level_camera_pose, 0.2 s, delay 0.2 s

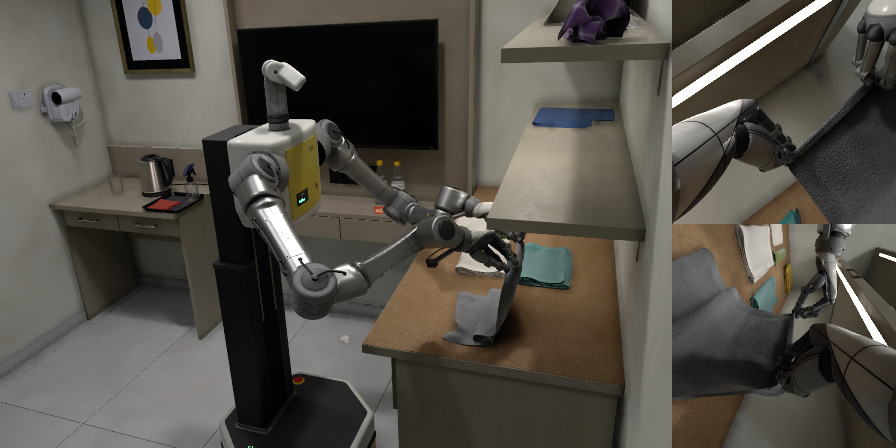R 397 691 1382, 72 62 -30, 44 -8 90, 0, tips 19 51 131, 26 58 135, 5 59 135, -11 51 130. L 476 690 1572, 55 75 -37, -62 66 42, 0, tips 18 -45 135, 26 -57 136, 6 -59 135, -11 -51 131. Base. Camera 887, -2 36 93, 100 7 0
R599673596572562470544492590000t500500500i500500500m500500500r500500500 L619673643555575463438566542000t500500500i500500500m500500500r500500500 B500500500

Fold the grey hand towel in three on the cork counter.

R612677590577555468546487588000t502522488i495484493m500490495r500499500 L631676638557572461441569541000t504466483i494523490m500510495r500499499
